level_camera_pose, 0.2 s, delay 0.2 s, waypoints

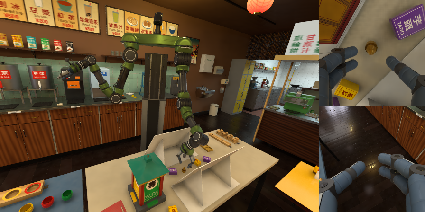R -708 151 987, -82 56 -10, -12 0 99, 20, tips 0 -19 146, 12 18 146, -12 18 146. L 223 652 750, 0 100 -1, -87 0 49, 44, tips 0 31 145, 12 -30 147, -12 -30 147. Base. Camera 722, 2 31 95, 100 -7 0
R323538497418556490488500599020t500500500i500500500m500500500 L556663438500600499413500549044t500500500i500500500m500500500 B500500500

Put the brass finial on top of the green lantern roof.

R323538497418556490488500599019m500499500 L556666438500600499413500549044i500499500 B500500499
